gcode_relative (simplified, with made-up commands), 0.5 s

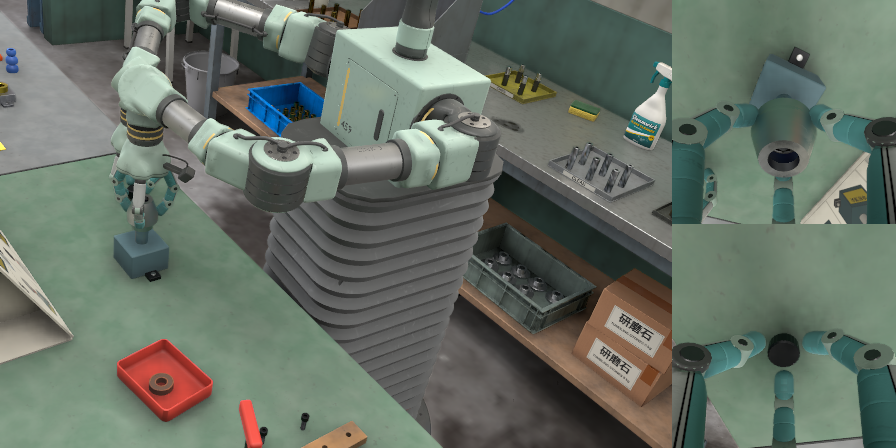R 443 -290 31, 0 0 -100, 82 -58 -1, 37, tips 0 -26 147, 23 13 146, -23 13 147. L 513 -72 119, 0 0 -100, 50 87 0, 48, tips 0 32 146, 28 -16 146, -28 -17 146. Base. Camera 942 969 874, -54 -64 -54, -82 55 18

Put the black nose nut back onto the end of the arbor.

T1 G91 G1 X-0.3 Y0.0 Z-1.4 A0.0 B0.0 C0.0 S10.4
T1 M100 (thumb) 0.0 4.9 0.1
T1 M100 (index) -5.8 -2.9 0.0
T1 M100 (middle) 4.5 -2.9 -0.3
T2 G91 G1 X-0.2 Y0.7 Z-12.7 A0.0 B0.0 C0.0 S33.2
